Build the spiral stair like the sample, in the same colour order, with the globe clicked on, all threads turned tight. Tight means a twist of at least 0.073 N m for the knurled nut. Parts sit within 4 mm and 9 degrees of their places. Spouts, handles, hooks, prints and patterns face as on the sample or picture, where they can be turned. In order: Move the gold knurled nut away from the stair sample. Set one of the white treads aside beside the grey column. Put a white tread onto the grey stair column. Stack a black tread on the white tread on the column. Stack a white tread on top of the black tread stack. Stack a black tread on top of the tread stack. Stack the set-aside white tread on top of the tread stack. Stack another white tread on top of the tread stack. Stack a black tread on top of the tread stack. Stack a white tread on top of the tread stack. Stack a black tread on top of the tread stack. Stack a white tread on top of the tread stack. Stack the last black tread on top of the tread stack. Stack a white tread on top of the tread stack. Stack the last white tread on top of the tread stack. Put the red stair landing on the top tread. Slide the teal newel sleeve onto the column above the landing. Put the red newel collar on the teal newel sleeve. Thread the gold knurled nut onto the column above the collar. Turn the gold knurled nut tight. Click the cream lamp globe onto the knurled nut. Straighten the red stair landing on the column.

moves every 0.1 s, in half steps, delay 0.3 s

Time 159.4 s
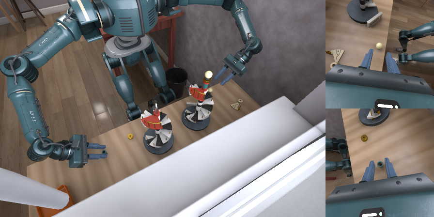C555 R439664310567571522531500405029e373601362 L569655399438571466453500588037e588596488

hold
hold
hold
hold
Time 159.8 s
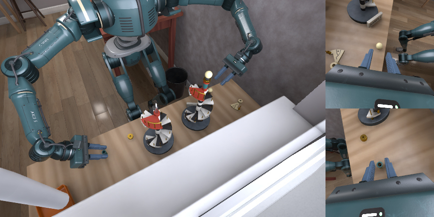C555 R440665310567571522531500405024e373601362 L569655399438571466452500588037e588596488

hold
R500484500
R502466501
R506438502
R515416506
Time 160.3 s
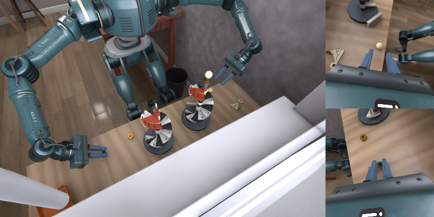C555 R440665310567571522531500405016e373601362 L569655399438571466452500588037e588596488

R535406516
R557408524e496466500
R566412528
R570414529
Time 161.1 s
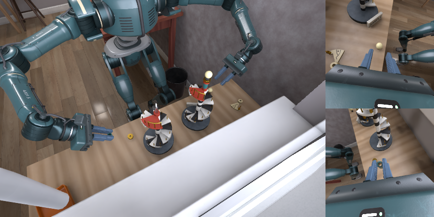C555 R454634316567571522531500405016e371591363 L569655399438571466453500588037e588596488

R568416529
R568416529
R565420527e545462483
R559426525e544460487
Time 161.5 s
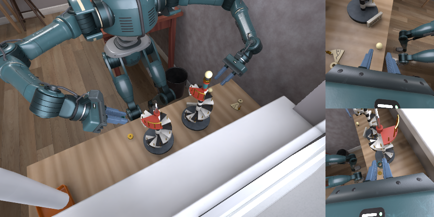C555 R469615322567571521531500405016e377586359 L569655399438571466453500588037e588596488

R544446519
R528466511
R512484502
R504494501
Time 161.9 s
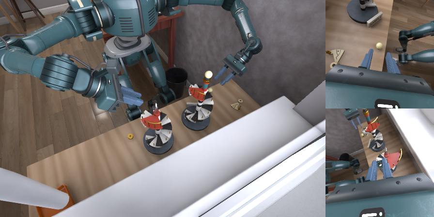C555 R483598328567571522531500405016e386578356 L569655399438571466453500588037e588596488

hold
hold
hold
hold
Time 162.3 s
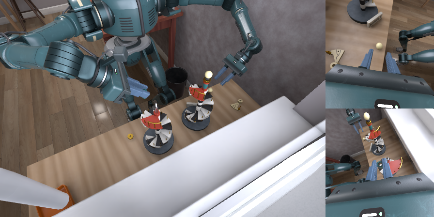C555 R487593330567571522531500405016e389576355 L569655399438571466453500588037e588596488

R511502494
R525504486
R537504482
R540506481
R527510485
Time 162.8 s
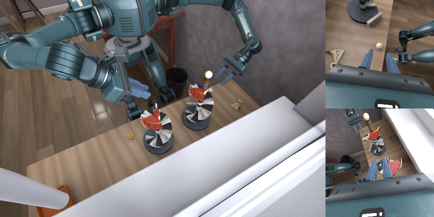C555 R489594329567571522531500405016e390576355 L569655399438571466452500588037e588596488

R514518492
R503530497
R500542500
R500550500
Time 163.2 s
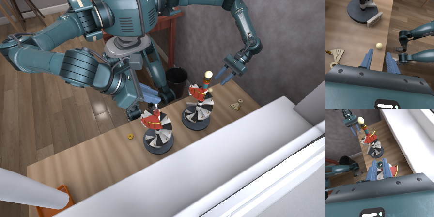C555 R495595325567571522531500405016e397576353 L569655399438571466452500588037e588596488

R500550500
R498540499
R498524499
R500510500
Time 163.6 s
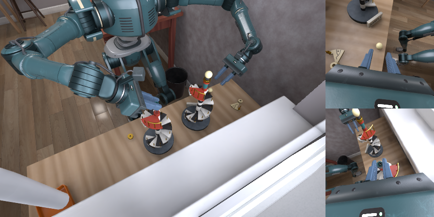C555 R496605325567571522531500405016e397579353 L569655399438571466452500588037e588596488

hold
hold
R500504500
R500508500
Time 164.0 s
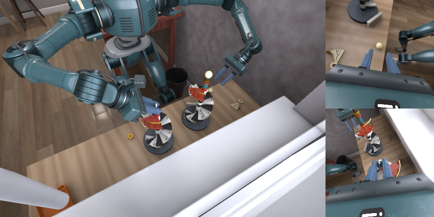C555 R495609325567571522531500405016e396582353 L569655399438571466452500588037e588596488

hold
hold
R500508500501500503513
hold
hold
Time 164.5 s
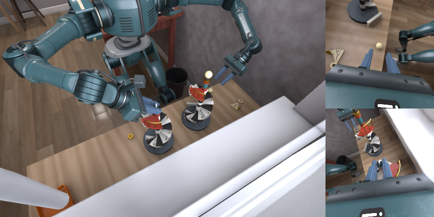C555 R495609325568570522531499405016e395582353 L569655399438571466452500588037e588596488

R500500500
hold
hold
R491490496500500500506
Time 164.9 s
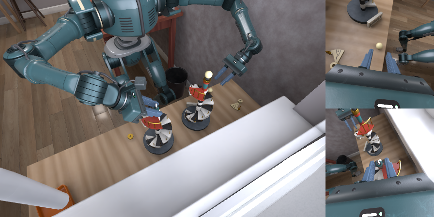C555 R495610325567571522531500405029e396582352 L569655399438571466453500588037e588596488

R481478493
R464460488
R451450483500502500500e472480511
R448466473501514498500e460486515
R453492467501526496500
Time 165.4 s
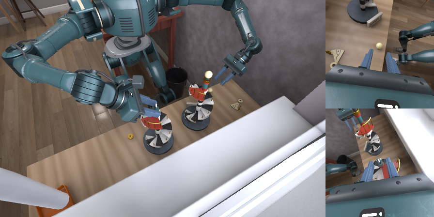C555 R494608325567571522531500405035e395582353 L569655399438571466453500588037e588596488

R462516466501532496500
R470528467500536496500
R474534466500536496500
R474534466501536496500
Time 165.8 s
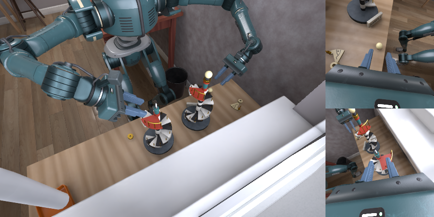C555 R483602320570570515521500402035e387579355 L569655399438571466452500588037e588596488

R473536466501538498500
R473534466499538497500
R472532468500536496500
R474534468500538496500
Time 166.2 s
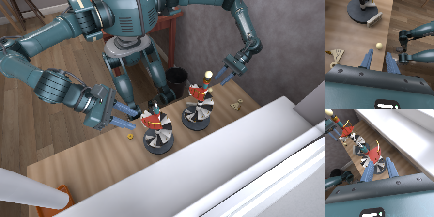C555 R477608312573568496495500400035e378582359 L569655399438571466452500588037e588596488

R474536468499538497500
R472534468499538497500
R472532468499536497500
R472534468499536497500
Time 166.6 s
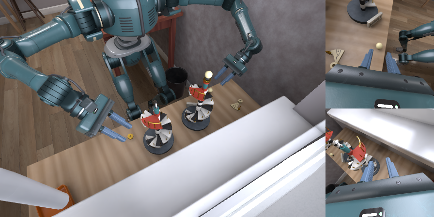C555 R471615305571566475467500406035e372584362 L569655399438571466453500588037e588596488

R474534468497536497500e497496503
R474534468497538497500e500498500
R474532468499538497500
R474536468499536497500
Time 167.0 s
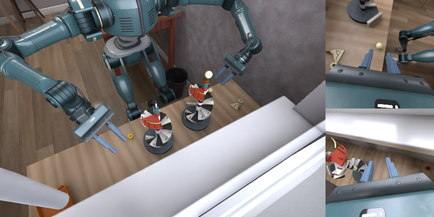C555 R465623298563564456443500418035e369586364 L569655399438571466453500588037e588596488

R472536468497536497500
R472534468497538497500
R472534468498538499500
R472534468498538499500
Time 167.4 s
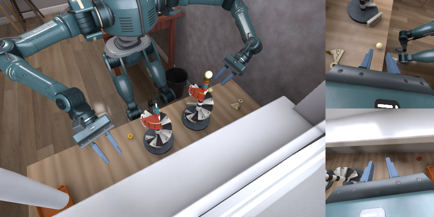C555 R459630291550562439422500437035e369586364 L569655399438571466452500588037e588596488

R472534468496538499500
R472532468496538499500
R474534468496538499500
R472534468496538499500e538512480
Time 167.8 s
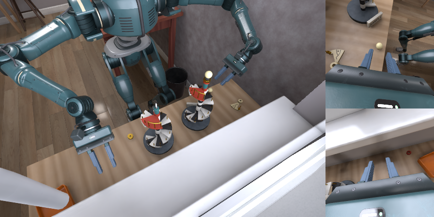C555 R453638283529560425407500464035e374591361 L569655399438571466452500588037e588596488

R471534469496538500500
R472532468496538500500
R472536468497538501500
R472534468497536501500
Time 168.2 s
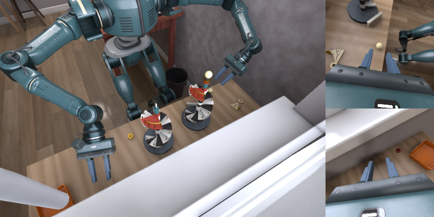C555 R447645277511557419401500487035e379593358 L569655399438571466452500588037e588596488

R473534470497536501500
R475532471496536500500
R479526477497530501500
R484516485497520501500
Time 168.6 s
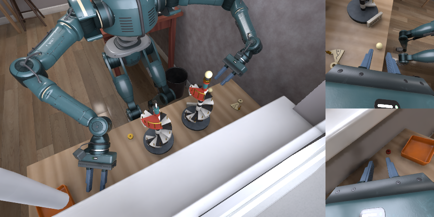C555 R441652270487555417401500515035e389597354 L569655399438571466452500588037e588596488

R492508493
R499504497500502500500
hold
R500498500
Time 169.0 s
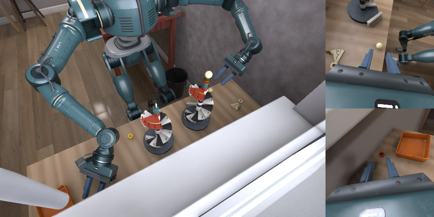C555 R437657266469553421407500536035e398601352 L569655399438571466452500588037e588596488

hold
hold
hold
R495504490
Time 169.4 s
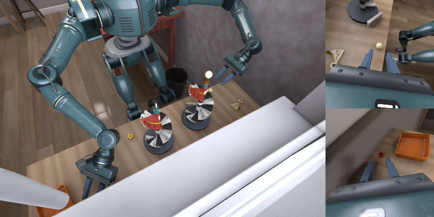C555 R436658265469553421407500537035e399602352 L569655399438571466452500588037e588596488

R489510479
R482518463
R480522452
R480524452
R483522461
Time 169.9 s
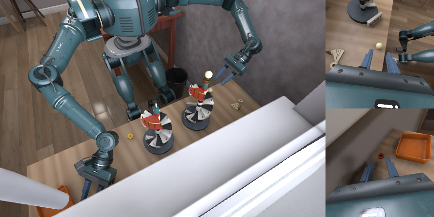C555 R435659263469553421407500537035e400602352 L569655399438571466452500588037e588596488

R488520476
R496518488
R500510496
hold
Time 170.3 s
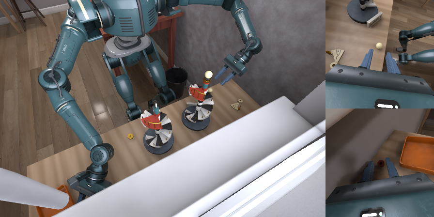C555 R431664254468553421407500537035e406606352 L569655399438571466452500588037e588596488

R498500499
R498500499498500499465
hold
hold
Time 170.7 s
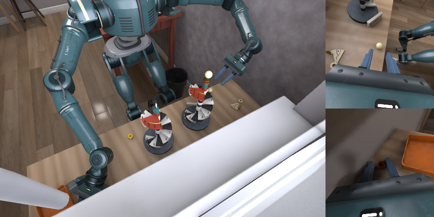C555 R430666252469553421407500537035e408608352 L569655399438571466452500588037e588596488

hold
hold
hold
hold
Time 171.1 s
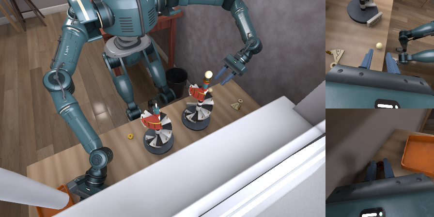C555 R430666252469553421407500537021e408608352 L569655399438571466452500588037e588596488

hold
R501488503
R505472510e485476494
R510450525
R515438544502500501500
R518442569502496501500
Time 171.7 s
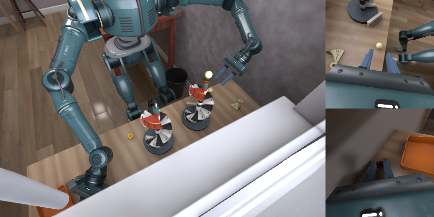C555 R430664253469553421407500537020e407607352 L569655399438571466452500588037e588596488

R524454589502492501500
R524464599500490500500
R525470602500490500500
R525472602500490500500
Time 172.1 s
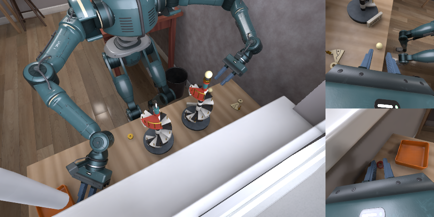C555 R434652264471553420406500535020e397599352 L569655399438571466453500588037e588596488

R527472603500490500500
R526472604500488500500e472486511
R527472603502488501500e484486507
R527470601502490501500e488488504
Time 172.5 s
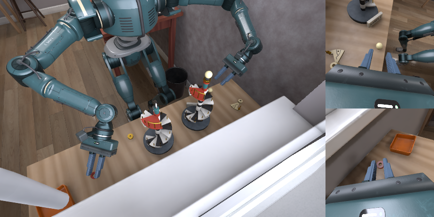C555 R439646285477553418404501527020e386595355 L569655399438571466453500588037e588596488

R530468600500488500500
R536464595499486502500
R545456588499484502500
R558448576500480500500
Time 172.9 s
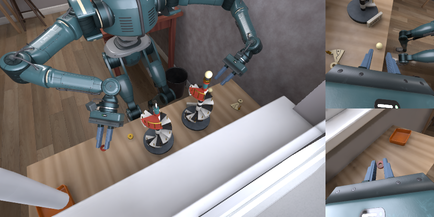C555 R445639307484553417402501519020e381593357 L569655399438571466452500588037e588596488

R569442565500476500500e543476482 Le500502500
R577436549500474500500e551468484
R583432534500474500500e553468484
R585430520500474500500e547464488
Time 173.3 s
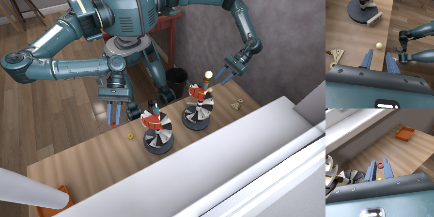C555 R456629325496553415400500505020e385591356 L569655399438571466453500588037e588596488

R587430513500472500500
R589428509500470500500
R588428506500472500500
R581434506500474500500
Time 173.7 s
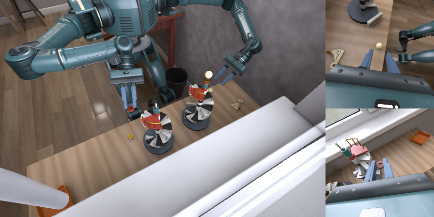C555 R473615332512553416401500486020e395584352 L569655399438571466453500588037e588596488

R573442505500476500500
R552458503499484497500
R531474503498490499500
R514488501
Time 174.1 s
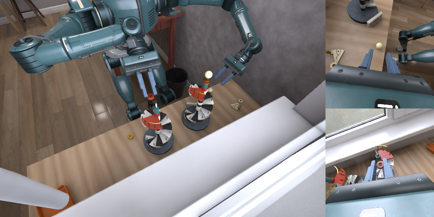C555 R493599333529553421406500465020e407576352 L569655399438571466452500588037e588596489

R503496499500498500500
hold
hold
hold
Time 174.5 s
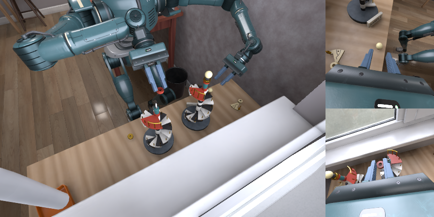C555 R497595334533553422408500461020e409574352 L569655399438571466453500588037e588596488

R497502490
R493502478
R490504466
R487504461
R490506464e480502501
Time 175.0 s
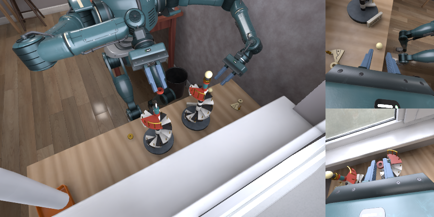C555 R497595333533553422408500461020e408575352 L569655399438571466452500588037e588596488

R491510473
R495514485
R498522495
R502528501
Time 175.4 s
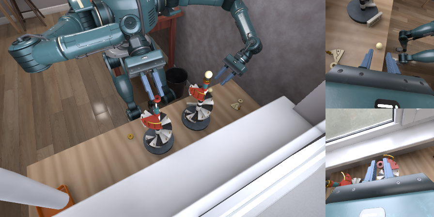C555 R495596325533553422408500461020e404576352 L569655399438571466453500588037e588596488

R502530501
R500526500
R500518500
R500518500
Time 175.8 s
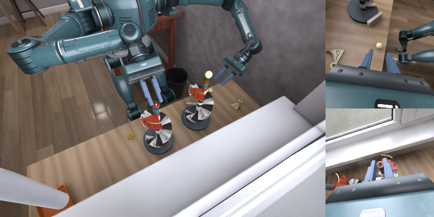C555 R494601323533553422408500461020e403578352 L569655399438571466452500588037e588596488

hold
R500518500506500502500
hold
L501500498
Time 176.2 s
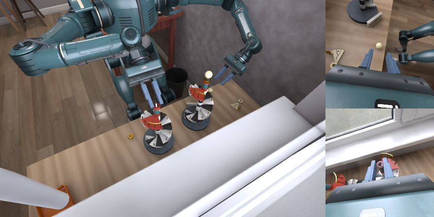C555 R494602323534551421408500461020e403580351 L569655399438571466453500588037e588596488

hold
R501512498
R501506496
R503504497
R503504499
R502504501
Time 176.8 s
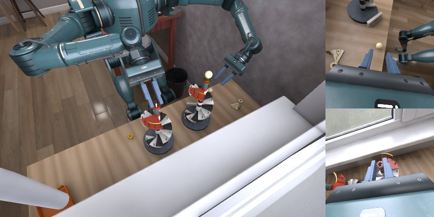C555 R494602323534552421408500461020e403580351 L569655399438571466452500588037e588596488

R501504503
R499504504
R497504503
R497500501
R496498499
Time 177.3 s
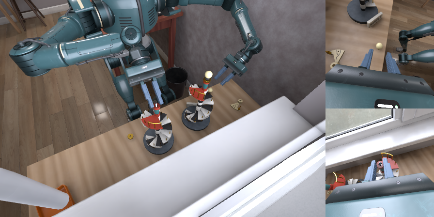C555 R494602324533553422408500461020e403579351 L569655399438571466453500588037e588596488

R497498497
R500498496
R501500496
R501500496
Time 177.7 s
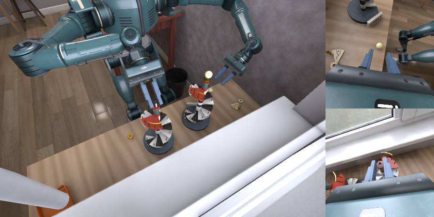C555 R494603324534553422408500460020e402580351 L569655399438571466452500588037e588596488

R501502498
R500502500
R500508500
R500512500
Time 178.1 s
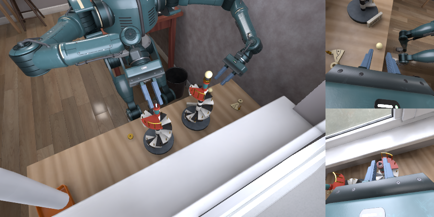C555 R494603323533553422408500460020e403580351 L569655399438571466452500588037e588596488

R500510500
hold
hold
R500508500502500501515
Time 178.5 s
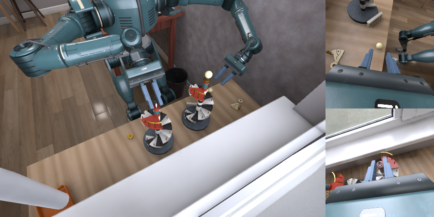C555 R494604323534553422408500461020e403580351 L569655399438571466452500588037e588596488

hold
hold
hold
hold
hold
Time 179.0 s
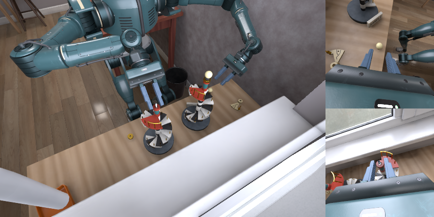C555 R494605323533553422408500461030e403581351 L569655399438571466452500588037e588596488

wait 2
R496490509
R493478519
R484462535e492472505
R476456544501500503500
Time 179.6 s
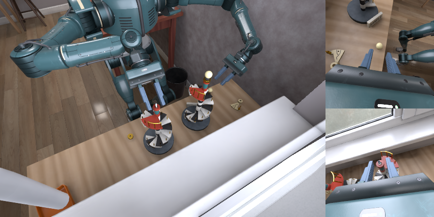C555 R494605323533553422408500461035e403581351 L569655399438571466453500588037e588596488

R468480543510494506500
R461518534522488511500
R457548522527484513500
R460564515529484513500
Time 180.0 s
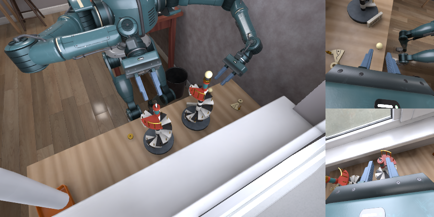C555 R491598330533553422408500461035e401576352 L569655399438571466453500588037e588596488

R461572513530484516500
R460574510530482518500
R460572508527482519500
R464570505527484519500
